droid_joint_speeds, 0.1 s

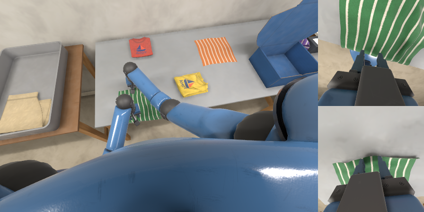R joints -28 33 59 -3 -87 29, 585 46 824, 10 0 -99, 0 -100 0, 40. L joints -24 -6 115 1 -107 32, 374 84 840, 3 -3 -100, 14 -99 3, 40. Torso joints 692. Base. Camera 88 -12 1594, 39 -8 -92, -20 -98 0

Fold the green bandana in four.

[0.01, -0.02, -0.02, 0.00, 0.05, -0.01, 0.57, 0.00, 0.00, 0.00, 0.00, 0.00, 0.00, 0.58, 0.000, 0.000, 0.000, 0.00]
